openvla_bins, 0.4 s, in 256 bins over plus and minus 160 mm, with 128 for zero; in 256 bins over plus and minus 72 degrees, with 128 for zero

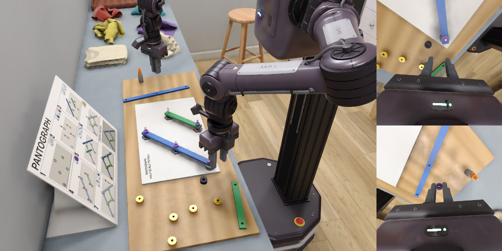R -138 -240 1335, 3 77 64, -79 -37 49, 16. L 89 103 920, 3 77 64, 77 -43 48, 31. Base. Camera 1541, -3 -77 -63

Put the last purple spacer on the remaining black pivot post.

147 173 70 128 126 126 0 145 150 100 128 150 146 71 128 128 128
